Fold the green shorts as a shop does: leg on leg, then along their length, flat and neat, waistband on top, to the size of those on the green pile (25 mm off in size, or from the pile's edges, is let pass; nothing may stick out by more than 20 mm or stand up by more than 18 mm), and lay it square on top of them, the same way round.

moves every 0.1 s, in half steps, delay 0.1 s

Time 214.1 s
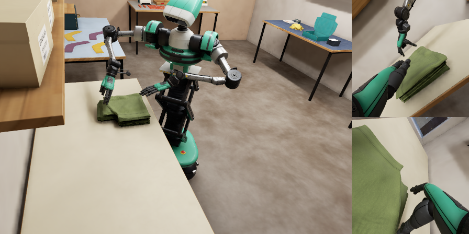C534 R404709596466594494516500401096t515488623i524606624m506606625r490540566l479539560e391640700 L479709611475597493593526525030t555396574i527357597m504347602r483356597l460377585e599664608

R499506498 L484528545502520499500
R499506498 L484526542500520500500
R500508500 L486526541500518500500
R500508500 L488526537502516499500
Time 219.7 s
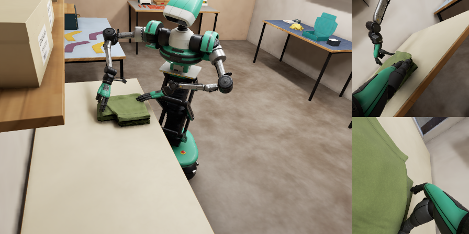C534 R397722594466594495516500401096t514484620i523606624m506606625r490540566l479539560e391644696 L473733628475597499597525501030t555396574i527357597m504346601r483356598l460377585e590675610

Rt501501501
R499498498t501502501i500498501m500499500 L506518501
R496492498 L504512502i500502502m503517516
R496484498t500505503i500499500m500500499 L503508500r500502503
R496482498502502499500t500512505i500497501m500496500r500500499l500500499 L503502500502500489500
R494482499t500518506i500494502m500493501r500500497l500500497 L506498501
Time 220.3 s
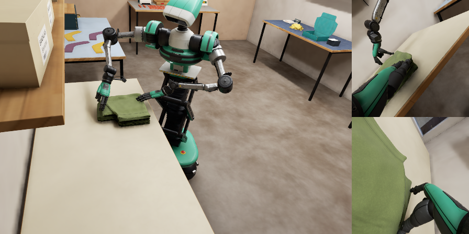C534 R397719594466594495516500401096t515487622i523603625m506605625r490540566l479539560e391643696 L473732628476597499597524501029t555396574i527358598m505347603r483356599l460378585e589674610

R495482496500502500500t500502501i501501499m500498500r500500499l500500499 L506494501r499501501
R495482496500502500500t500498500i500500499m500499500r500500501l500500501 L504492502502500493500i500499499m502513511r499500499
R496482498502504499500t500498500i500502500m500499500r500500501 L503488500i500498498m502511509r500498498
R496482498t500497499i500502500m500499500r500500501 L502486499500500497500m501507506r500498497
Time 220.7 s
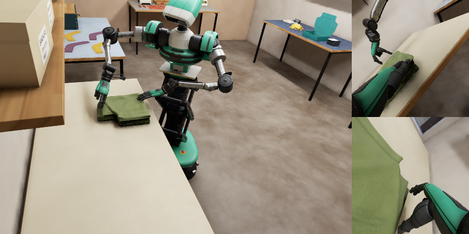C534 R396716593467594496514501401092t515494625i524600625m506601625r490540566l478539559e391642697 L473730629477597500597523501026t555396574i527358599m506354609r482357600l460378585e590673609

R499484498499504498500t500502500i500497500m500498500 L502484499m500503503
R499486498t500511502i500491501m500494500r500501498l501500498 L500484500m499500500
R499488498499504498500t500501500i500498500m500497500r500501500l501500500 L500482500500498500500m499498498
R499490496498506497500t500501499i500497499m500495500 L500482500m498493493
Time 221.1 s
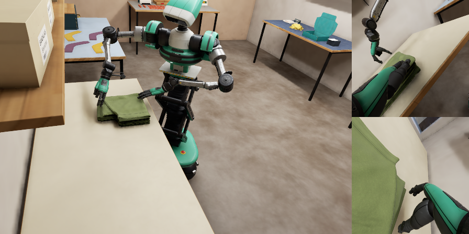C534 R395712593468595497511500401081t515500626i523596626m506597625r490540565l479539559e391641697 L474726628478598499598522501024t555396574i527357597m506358613r482356597l460378585e590672608

R501492494498508497500i500498499m500497500r500500501l500500501 L502486499500498500500m498491491
R504492492496510495500t500503499m500495500 L501488494500498500500m499492492
R506492491497510492500i500495500m500495500 L502488489501496502500m499495495
R509492488496512491500t500505500i500494500m500495500 L507488482501494502500
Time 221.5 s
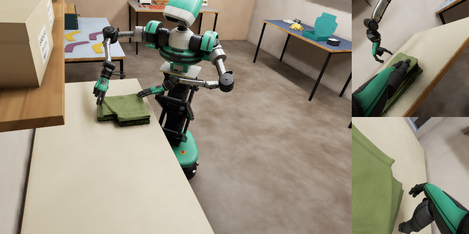C534 R396711592471595497505498400078t515500624i523593625m506592625r490541566l479539559e391641697 L474723628478597499597522503029t555396574i527357597m505348604r482356597l460378585e590671608

R510492487496514491500t500505500i500494500m500495500 L511490474498492501500m500499499
R512494486496516491500t500508500i500495500m500495500 L513492468498490501500
R511494484494516489500t500504500i500494500m500495500 L513492465501488502500
R512494483494516489500t500507500i500494500m500495500 L514492459501488502500
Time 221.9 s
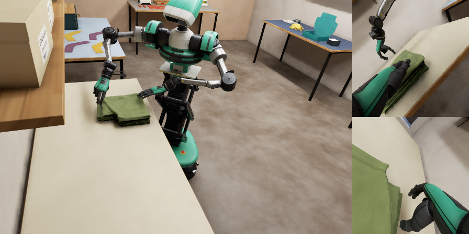C534 R398709589476597496495495400066t515505624i523587625m506587626r490541566l479539559e391642695 L476721622477597498597523508030t555396574i527357597m504347602r482356597l460378585e593669608

R511496484497514490500t500504500i500495500m500495500 L514494456500488500500
R511498484497514490500t500507500i500495500m500495500 L514494456498486501500
R512498486496512491500t500509500i500495500m500495500 L514496459498486501500
R510500487497510492500t500507500i500495500m500495500 L512500463500488500500
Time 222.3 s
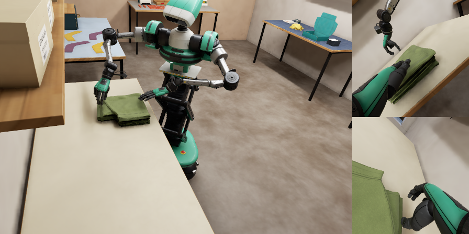C534 R401709585484599495482492402052t515513624i523579625m506580626r490541566l479539559e392642692 L479720612476597495595524519030t555396574i527357597m504347602r482356597l460378585e597668609

R509502488500508493500t500503500i500495500m500495500 L511502462500488500500
R510504487501508492500t500503500i500495500m500495500 L510504460498486501500
R510506487503508490500t500504500i500495500m500495500 L510506460498486501500
R512508489503508490500t500504500i500495500m500494500 L510510460498486501500e503498500
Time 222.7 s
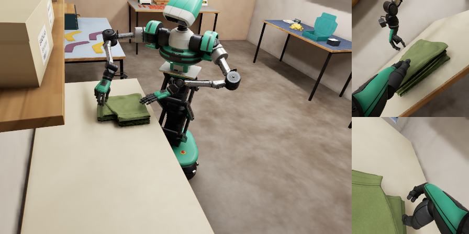C534 R403709583489599495476493403041t515518625i523574625m506575626r490541566l479539559e392643689 L481720605476597493593525527030t555396574i527357597m504347602r482356597l460378585e599667610

R512508489501508492500t500504500i500496500m500495500 L508510461500488500500e503498500
R510510490502506493500t500504500i500496500m500494500 L508510464500488500500e502504503
R510510490504506492500t500505500i500496500m500495500 L505512471498490501500e501506504
R508512491504506492500t500505500i500496500m500494500 L505512476498492501500
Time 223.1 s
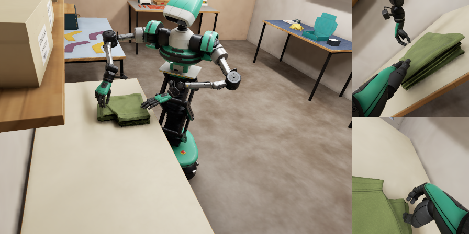C534 R405711580496600498471496405030t515523625i523568625m506568626r490541566l479539559e393644685 L482723596477597491590525536030t555396574i527357597m504347602r482356597l460378585e600668611

R507510492502504496500t500505500i500495500 L504510482500494500500
R505512496500502497500t500505500i500495500m500496500 L504512489500496500500
R502512499502502499500t500505500 L504512495
R502510499t500505499m500497499 L502514499
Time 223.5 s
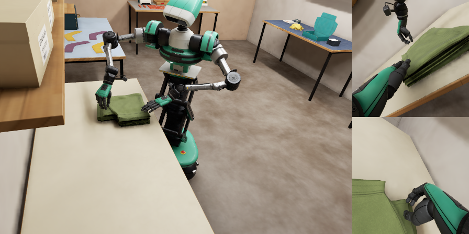C534 R407714579500600500467500406017t515530625i523562625m506561626r490541566l479539559e394645682 L483726592477597489588526540030t555396574i527357597m504347602r482356597l460378585e600669611

R502510499500500500500t500501500m500499500 L500514500
R502510499t500501500 L500514500
R501512502m500501500 L502516499502500499500
R501512502 L502516499
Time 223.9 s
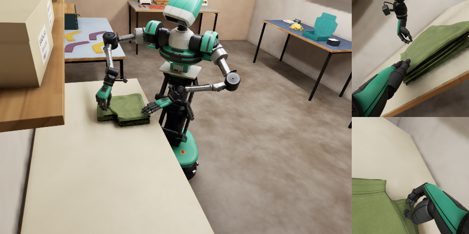C534 R407716578500600500467500406013t515532624i523561625m506560626r490541566l479539559e395646681 L484729591477597489588526540030t555396574i527357597m504347602r482356597l460378585e600670612

R500512500 L500514500500500497500
R500512500 L500514500
R498512501 L500514500
R500510500 L500514500
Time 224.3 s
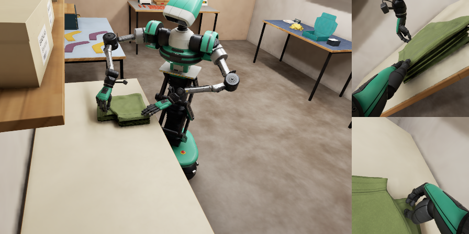C534 R407719578500600500467500406013t515533624i523561625m506561625r490541566l479539559e395647681 L484732591478597490588524540030t555396574i527357597m504347602r482356597l460378585e599671612

R501510502 L502514499502500499500
R501512502 L502516499
R500514500 L500516500502500496500
R500512500 L500516500m500503504
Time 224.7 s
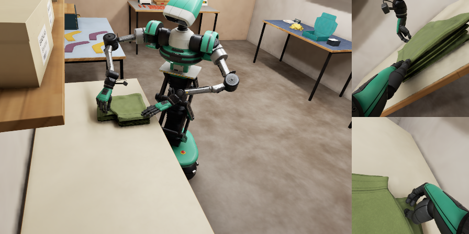C534 R408721579500600500467500406012t515533624i523561625m506561625r490541566l479539559e395648681 L484734591477597490588525540032t555396574i527356596m505344599r482355597l460378585e599672613

R500512500 L499516498i500502502m500504505
L499514498i500503503m500505507r500501502
Lm500506508
Li500504504m500507508
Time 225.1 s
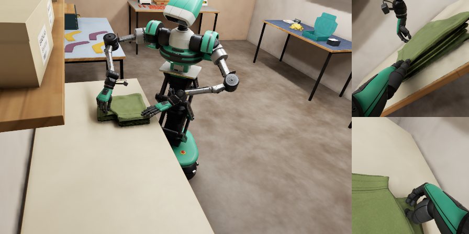C534 R408721579500600500467500406012t514534624i523561625m506561625r490541566l479539559e396648680 L484735591476597489588526540033t555396574i527355594m504343598r482354596l460378585e599673613

Rt501498501 Lm500508508r500502503
Li500504505m500508508
R496512498 Lm500508509
R494512499 Li500504505r500501500
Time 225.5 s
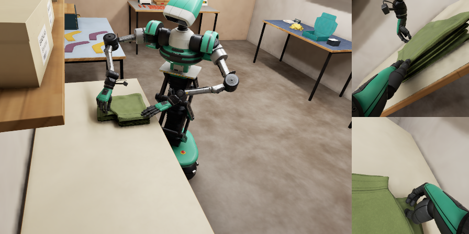C534 R408721579500600500467500406012t514534624i523561625m506561625r490541566l479539559e396648680 L483734591476596489588526539032t555396574i527356595m504344599r482354597l460378585e598673613

R493512498t502498500 Lm500509510
R490512497 Lm500509510r500501501
R490512497 Li500504505m500510511r501502502
R490512497 Li500505505r501503503
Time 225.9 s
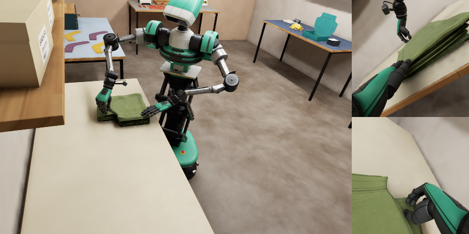C534 R407721578500600500467500406014t516532624i523561625m506561625r490541566l479539559e396648680 L483734591476596489588526539031t555396574i527356596m504344599r482354596l460378585e598673613

R490512497t498502500 Lm500511511
R489512498t498508498i500497499m500497499r500500499l500500499
R486512498t498513496i500495498m500495498r500500497l501500497 Lm501511511
R486512498t498516495i499494498m500494497 Lr500501502
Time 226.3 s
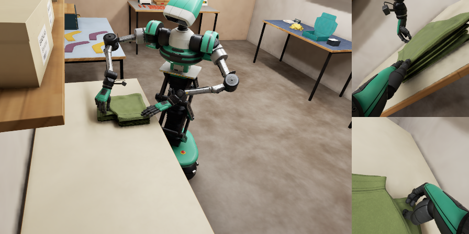C534 R406721578500600500467500406013t518531624i523559625m506559625r490540565l478539559e396648680 L483734591476596489588527539030t555396574i527357597m504345600r483356598l460378585e598673613

R488510497t498512496m500496498r500500497 Lm501511512
R489506496m500499500r500500497l501500498
R492504496t499502500i500499500l500500498 Li500503504m500512512
R492504496r500500497l500500498 Lr500501501
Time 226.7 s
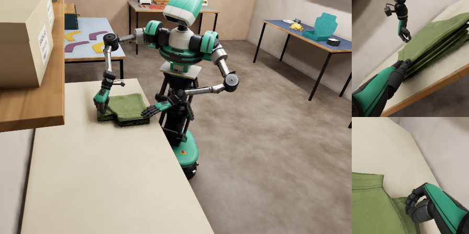C534 R404722578500600500467500406000t517542621i523556624m506555623r490540562l479539556e396648680 L483734591476596489588527539030t555396574i527357597m505346601r483356598l460378585e599673613

R490504497t499500500r500500497l500500498e499490498 Lm500512512
R490502497t499498501i500500501m500501501l500501498e499492498
Rt498497501i501501501r500501498
R494504499t498496502i501502501m500502501r500502500l500501500
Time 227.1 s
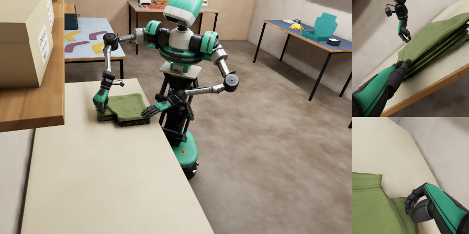C534 R403722577500600500467500406000t517541622i523555624m506556624r490540559l479540553e396647679 L483734591475596489588527539030t555396574i527357597m504346601r482356598l460378585e599673613

Rm500501501r500501501l500500501 Lm500513512
Rt498497501r500500503l500500502 Lm500513513r500500501
R496504498t498497501l500499503
Rr500500503 Lr500501500
Rt498497501 Lr500500499
